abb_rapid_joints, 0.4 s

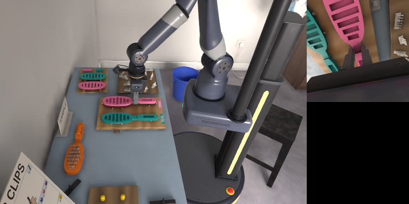R joints -28 30 104 0 46 14, 392 177 40, 0 0 -100, 24 -97 0, 19. Torso joints 432. Base. Camera 237 1003 717, 7 -77 -63, -99 -15 8
MoveAbsJ [-27.9,29.7,104.2,0.3,46.1,13.8], vmax, fine, tool0;
g_MoveTo 19.4;
Set_torso [431.9];
Set_base [0.0,0.0,0.0];

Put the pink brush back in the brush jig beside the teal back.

MoveAbsJ [-28.0,31.3,104.9,0.4,43.8,13.9], vmax, fine, tool0;
g_MoveTo 0.5;
